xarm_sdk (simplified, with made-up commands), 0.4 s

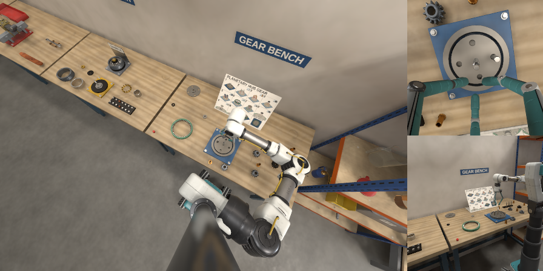R 417 120 143, 0 0 -100, 56 83 0, 27, tips 0 -20 199, 17 10 199, -17 10 200. Base. Camera 23 32 1123, 29 22 -93, 60 -80 0
arm.set_servo_cartesian([416.9, 120.1, 142.7, 180.0, -0.1, 146.2])
arm.set_gripper_position(131)
arm.move_thumb(0.0, -19.7, 199.3)
arm.move_index(17.3, 10.4, 199.5)
arm.move_middle(-16.9, 9.9, 199.8)
base.move(0.0, 0.0, 0.0)

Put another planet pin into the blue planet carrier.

arm.set_servo_cartesian([487.1, 19.7, 125.2, 179.9, -0.1, 137.6])
arm.set_gripper_position(137)
arm.move_thumb(0.0, -20.4, 199.3)
arm.move_index(17.2, 10.4, 199.5)
arm.move_middle(-17.2, 10.0, 199.7)
